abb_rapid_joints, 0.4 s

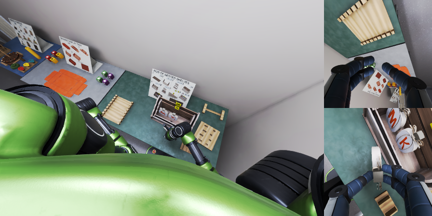R joints -39 -22 118 31 -88 69, 287 0 191, 35 13 -93, 78 -58 21, 12, tips 0 -15 144, 12 15 146, -12 14 147. L joints 55 -12 126 -29 -80 -92, 301 573 317, 45 30 -84, -68 73 -11, 14, tips 0 16 145, 12 -16 147, -12 -15 147. Torso joints 838. Base. Camera 91 14 1021, 41 9 -91, 21 -98 0
T_ROB_R: MoveAbsJ [-39.4,-22.2,117.7,31.0,-88.2,68.8], vmax, fine, tool0;
T_ROB_R: g_MoveTo 12.3;
T_ROB_R: Set_thumb [0.0,-15.4,144.4];
T_ROB_R: Set_index [11.5,14.6,146.1];
T_ROB_R: Set_middle [-11.5,13.5,146.6];
T_ROB_L: MoveAbsJ [54.6,-11.8,126.4,-28.7,-80.1,-92.0], vmax, fine, tool0;
T_ROB_L: g_MoveTo 14.1;
T_ROB_L: Set_thumb [0.0,16.1,145.4];
T_ROB_L: Set_index [11.5,-15.5,146.8];
T_ROB_L: Set_middle [-11.5,-14.6,146.6];
Set_torso [837.7];
Set_base [0.0,0.0,0.0];

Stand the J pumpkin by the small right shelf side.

T_ROB_R: MoveAbsJ [-34.5,-29.9,120.0,22.4,-80.4,29.1], vmax, fine, tool0;
T_ROB_R: g_MoveTo 0.2;
T_ROB_R: Set_thumb [0.0,-0.7,137.6];
T_ROB_R: Set_index [11.5,2.8,141.4];
T_ROB_R: Set_middle [-11.5,-0.2,141.5];
T_ROB_L: g_MoveTo 14.5;
T_ROB_L: Set_thumb [0.0,15.8,145.4];
T_ROB_L: Set_middle [-11.5,-14.9,147.1];
Set_base [0.0,0.1,0.0];
